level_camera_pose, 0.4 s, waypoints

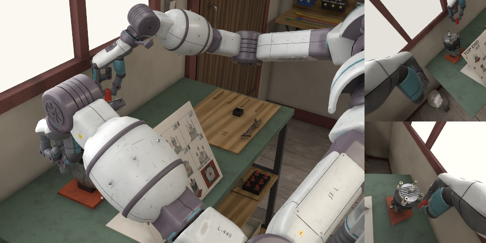R -216 706 1363, -3 100 -2, -97 -3 -24, 4, tips 21 42 153, 23 78 154, 9 55 79. L -245 638 853, 0 100 -1, 67 0 -74, 0, tips 29 -55 100, 26 -61 154, 8 -55 93. Base. Camera 1038, 2 51 86, 100 -3 0
R446676591497600498403497476004t500500500i500500500m500500500 L439659463500600499567500426000t500500500i500500500m500500500 B500500500

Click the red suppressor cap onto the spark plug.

R433670573497600498404496473000t503524491i504476491 L439659463500600500567500426000i500501500
